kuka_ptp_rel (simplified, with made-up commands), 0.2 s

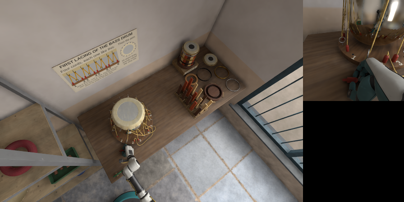R joints 12 18 89 12 -46 57, 566 -344 -2, 41 41 -81, 72 -69 1, 5, tips 17 32 107, 18 60 108, 7 44 74, -10 40 66, -21 39 59. Torso joints 282. Base. Camera 346 -429 1405, 28 -26 -92, -61 -79 3

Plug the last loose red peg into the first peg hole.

GRIP(0.0)
SET_thumb({thumb_x 0.4, thumb_y 4.8, thumb_z -3.3})
SET_index({index_x 1.9, index_y -7.4, index_z -3.2})
SET_middle({middle_x 0.0, middle_y -0.1, middle_z -2.2})
SET_ring({ring_x 0.0, ring_y 0.2, ring_z -3.1})
SET_little({little_x 0.2, little_y 0.0, little_z -1.7})
